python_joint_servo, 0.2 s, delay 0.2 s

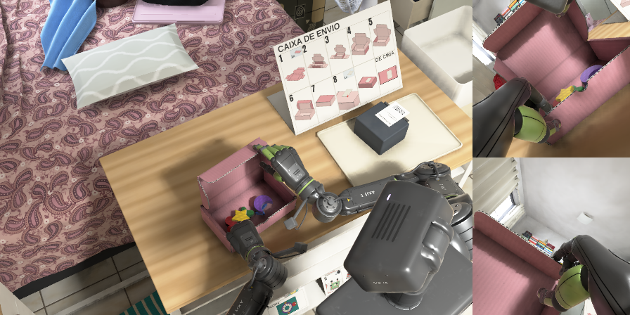R joints 39 40 -68 119 -54 -63 91, 542 -103 199, 92 8 -38, 38 5 92, 27, tips 15 19 124, 15 78 125, 6 43 73, -10 40 63, -21 39 57. L joints 30 29 -63 124 -11 -76 61, 446 36 53, 39 -9 -92, -90 19 -40, 0, tips 16 -38 124, 17 -51 125, 7 -45 63, -10 -43 56, -22 -42 51. Torso joints 403. Base. Camera -99 410 1347, 48 -33 -81, -62 -78 -5
right.servo_j([0.672, 0.694, -1.186, 2.070, -0.939, -1.102, 1.590])
right.gripper.move(0.027)
right.move_thumb(0.015, 0.019, 0.124)
right.move_index(0.015, 0.078, 0.125)
right.move_middle(0.006, 0.043, 0.073)
right.move_ring(-0.010, 0.040, 0.063)
right.move_little(-0.021, 0.039, 0.057)
left.servo_j([0.516, 0.508, -1.105, 2.170, -0.196, -1.327, 1.059])
left.gripper.move(0.000)
left.move_thumb(0.016, -0.038, 0.124)
left.move_index(0.017, -0.051, 0.125)
left.move_middle(0.007, -0.045, 0.063)
left.move_ring(-0.010, -0.043, 0.056)
left.move_little(-0.022, -0.042, 0.051)
torso.move(0.403)
base.move(0.000, 0.000, 0.000)

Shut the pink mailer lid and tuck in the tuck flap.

right.servo_j([0.745, 0.718, -1.138, 2.328, -0.488, -1.316, 1.283])
right.gripper.move(0.026)
right.move_index(0.015, 0.074, 0.125)
right.move_ring(-0.010, 0.040, 0.066)
right.move_little(-0.021, 0.039, 0.059)
left.servo_j([0.515, 0.510, -1.106, 2.169, -0.200, -1.322, 1.060])
left.move_thumb(0.016, -0.054, 0.118)
left.move_index(0.019, -0.035, 0.118)
left.move_little(-0.021, -0.041, 0.052)
